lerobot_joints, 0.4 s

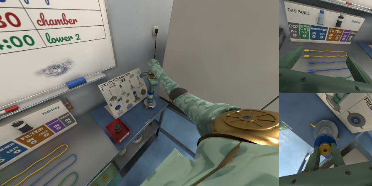R joints 56 34 -9 52 76 -131 147, 544 -495 182, -1 0 -100, 91 -41 -1, 27. L joints -15 103 -48 130 94 66 128, 360 409 211, 94 -12 -32, -12 -99 0, 110. Torso joints 391. Base. Head -37 40. Camera 117 -51 658, 61 -46 -64, -60 -80 0
{"right_j1.pos": 55.6, "right_j2.pos": 33.8, "right_j3.pos": -9.3, "right_j4.pos": 51.7, "right_j5.pos": 76.5, "right_j6.pos": -130.6, "right_j7.pos": 147.5, "right_grip.pos": 25, "left_j1.pos": -15.3, "left_j2.pos": 102.8, "left_j3.pos": -48.1, "left_j4.pos": 129.6, "left_j5.pos": 94.1, "left_j6.pos": 66.5, "left_j7.pos": 128.3, "left_grip.pos": 100, "t1.pos": 391.1, "forward.pos": 0.0, "left.pos": 0.0, "turn_left.pos": 0.0, "pan.pos": -37.0, "tilt.pos": 39.9}

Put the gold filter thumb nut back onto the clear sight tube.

{"right_j1.pos": 55.5, "right_j2.pos": 33.5, "right_j3.pos": -8.7, "right_j4.pos": 52.0, "right_j5.pos": 76.3, "right_j6.pos": -131.2, "right_j7.pos": 153.6, "right_grip.pos": 20, "left_j1.pos": -15.4, "left_j2.pos": 102.8, "left_j3.pos": -48.1, "left_j4.pos": 129.6, "left_j5.pos": 93.9, "left_j6.pos": 66.5, "left_j7.pos": 128.4, "left_grip.pos": 100, "t1.pos": 391.2, "forward.pos": 0.1, "left.pos": 0.0, "turn_left.pos": 0.0, "pan.pos": -37.0, "tilt.pos": 39.9}
